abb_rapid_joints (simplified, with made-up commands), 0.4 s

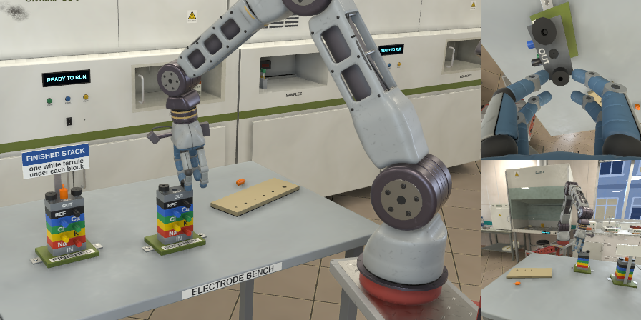R joints 45 27 104 -8 54 45, 633 -388 155, -13 -2 -99, 8 -100 1, 31, tips 18 -24 146, 18 23 147, -18 23 146, -18 -23 146. Torso joints 398. Base. Camera 900 1036 699, -24 -91 -32, -97 25 3
MoveAbsJ [45.2,27.0,103.6,-7.6,54.2,44.9], v10, fine, tool0;
g_MoveTo 30.9;
Set_thumb [18.1,-23.6,146.1];
Set_index [18.4,23.3,146.9];
Set_middle [-18.4,22.8,146.3];
Set_ring [-18.4,-22.9,146.4];
Set_torso [398.2];
Set_base [0.0,0.0,0.0];

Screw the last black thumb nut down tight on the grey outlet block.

MoveAbsJ [45.1,25.4,106.3,-10.1,46.5,-6.5], v40, fine, tool0;
g_MoveTo 30.7;
Set_thumb [18.1,-23.3,146.1];
Set_index [18.4,22.9,147.0];
Set_middle [-18.4,23.4,146.5];
Set_ring [-18.4,-22.9,146.0];
